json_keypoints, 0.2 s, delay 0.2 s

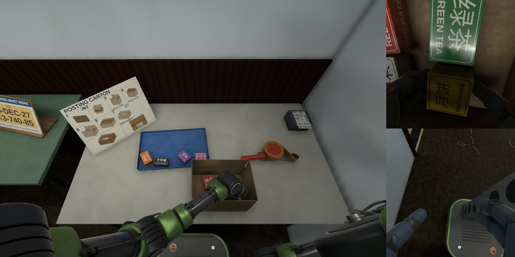R -37 -286 115, -59 2 -81, -19 97 15, 67, tips 0 -43 145, 12 41 146, -12 41 147. L 337 -177 33, 0 14 -99, 1 -99 -14, 52, tips 0 35 145, 12 -34 147, -12 -34 147. Base. Head 0 55. Camera 104 -3 959, 57 0 -82, 0 -100 0
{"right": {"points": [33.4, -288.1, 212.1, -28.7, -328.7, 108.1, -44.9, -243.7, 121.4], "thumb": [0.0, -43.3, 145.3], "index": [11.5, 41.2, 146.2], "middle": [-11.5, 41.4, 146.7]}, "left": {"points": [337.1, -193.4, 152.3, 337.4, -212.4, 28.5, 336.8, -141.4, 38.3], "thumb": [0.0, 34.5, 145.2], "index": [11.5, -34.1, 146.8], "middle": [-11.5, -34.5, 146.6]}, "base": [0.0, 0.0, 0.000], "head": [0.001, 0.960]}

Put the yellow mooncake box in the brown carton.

{"right": {"points": [33.6, -288.1, 212.0, -28.5, -329.2, 108.0, -44.8, -243.4, 121.5], "thumb": [0.0, -43.4, 145.2], "index": [11.5, 41.5, 146.2], "middle": [-11.5, 41.7, 146.7]}, "left": {"points": [337.7, -193.0, 152.1, 338.1, -213.1, 28.2, 337.4, -140.1, 38.3], "thumb": [0.0, 36.2, 145.3], "index": [11.5, -35.8, 146.8], "middle": [-11.5, -36.2, 146.7]}, "base": [-0.1, -0.1, 0.000], "head": [0.003, 0.960]}
